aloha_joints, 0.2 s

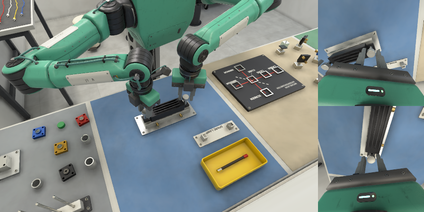R joints 85 68 -74 120 94 -100 -49, 478 -339 83, 0 0 -100, 98 20 0, 32. L joints 107 -6 -100 82 -72 81 46, 506 -176 83, 0 1 -100, 63 78 0, 32. Torso joints 525. Base. Camera 832 -506 606, -52 33 -79, 55 83 -1
[1.862, -0.105, -1.747, 1.426, -1.253, 1.420, 0.802, 0.29, 1.482, 1.187, -1.292, 2.101, 1.643, -1.754, -0.854, 0.29, 0.525, 0.000, 0.000, 0.000]

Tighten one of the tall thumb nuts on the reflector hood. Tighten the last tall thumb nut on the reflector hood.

[1.895, -0.111, -1.784, 1.423, -1.209, 1.388, 1.285, 0.29, 1.462, 1.184, -1.268, 2.102, 1.641, -1.765, -1.348, 0.29, 0.525, 0.000, 0.000, 0.000]
